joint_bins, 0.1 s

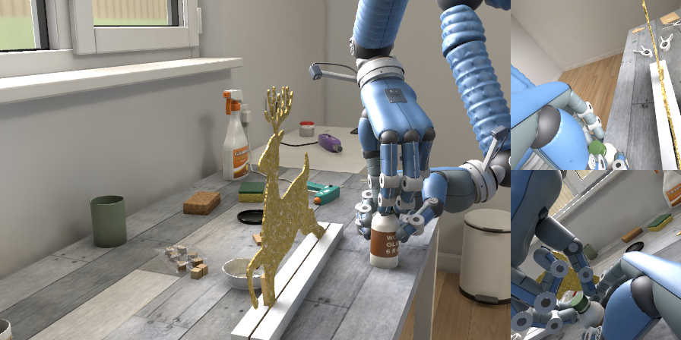R joints 95 15 16 123 -38 80 43, 535 -28 72, 23 89 -39, 97 -25 -1, 43, tips 27 40 198, 42 108 199, 11 109 198, -19 69 90. L joints 107 -12 50 73 133 93 12, 538 -20 134, -1 0 -100, 58 -81 -1, 30, tips 24 -46 198, 42 -103 200, 11 -102 199, -19 -68 91. Torso joints 287. Camera 352 996 441, 39 -89 -24, -92 -40 -1

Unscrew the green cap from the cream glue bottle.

128 128 128 128 128 128 128 47 128 128 128 128 128 128 128 128 128 128 128 128 133 126 130 142 110 123 108 77 128 126 128 128 128 128 128 129 128 128 128 129 128
